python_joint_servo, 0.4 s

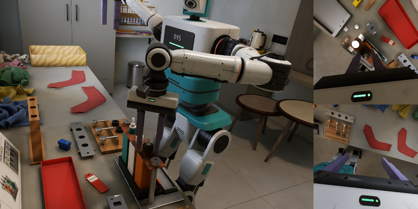R joints 146 57 -105 106 129 -113 53, 330 -283 1194, 0 0 -100, 0 -100 0, 128. L joints 97 61 -92 93 -87 93 -102, 484 358 953, 1 0 -100, 71 -70 1, 41. Torso joints 349. Base. Camera 845 884 1362, -53 -75 -40, -84 54 10
right.servo_j([2.556, 0.999, -1.825, 1.858, 2.259, -1.970, 0.934])
right.gripper.move(0.128)
left.servo_j([1.686, 1.057, -1.607, 1.619, -1.512, 1.626, -1.784])
left.gripper.move(0.041)
torso.move(0.349)
base.move(0.000, 0.000, 0.000)

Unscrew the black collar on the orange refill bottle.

right.servo_j([2.556, 0.999, -1.825, 1.857, 2.259, -1.971, 0.934])
left.servo_j([1.686, 1.057, -1.607, 1.619, -1.512, 1.626, -1.785])
left.gripper.move(0.001)
